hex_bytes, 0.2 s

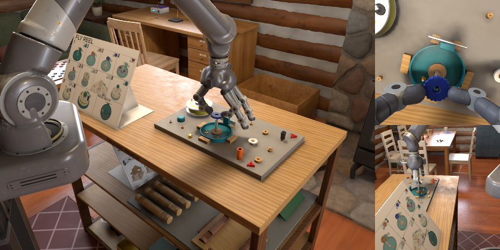R 87 532 952, 0 100 0, 87 0 -49, 30, tips 0 -29 158, 30 111 168, 0 24 160, -30 110 168. Base. Camera 629, -1 51 86, 100 2 0

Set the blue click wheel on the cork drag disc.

7FF801878800800800E76800800800800800800800800800800800800800800800
